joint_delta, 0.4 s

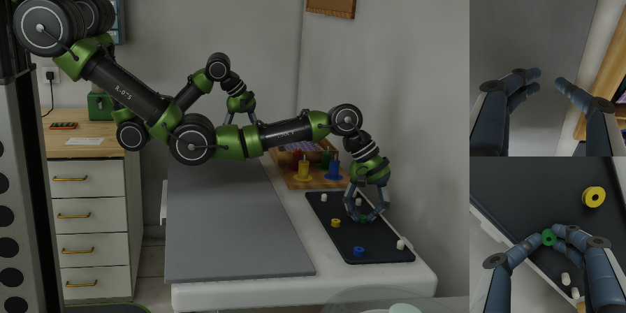R joints 5 44 60 -17 -68 -154, 771 -310 21, 0 0 -100, -87 50 0, 11, tips 0 -15 145, 12 13 147, -12 13 147. L joints -15 14 123 -10 -97 -169, 530 122 80, 0 0 -100, 100 1 0, 19, tips 0 18 145, 12 -17 146, -12 -17 146. Torso joints 548. Base. Camera 342 -1245 513, 12 93 -34, 99 -12 2

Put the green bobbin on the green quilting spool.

R500502515502484495489t500508497i500494498m500495498 L500500500500500500501t500500500i500500500m500500500 B500500500
